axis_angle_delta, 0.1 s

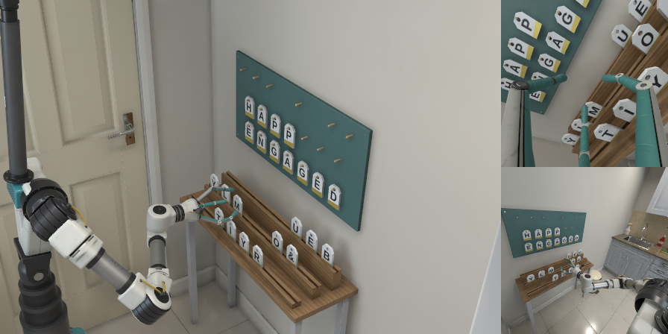R 713 -90 194, 99 3 -12, -12 0 -99, 80, tips 0 -47 200, 40 24 200, -40 23 200. Base. Camera -220 -1792 1536, 44 73 -52, 86 -51 1

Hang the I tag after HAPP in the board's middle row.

position: -2.0 0.4 -5.7; rotation: -0.29 0.85 -0.43 0.2; gripper: 8.1; thumb: 0.0 0.0 0.0; index: 0.0 0.0 0.0; middle: 0.0 0.0 0.0
base: 0.0 0.0 0.0
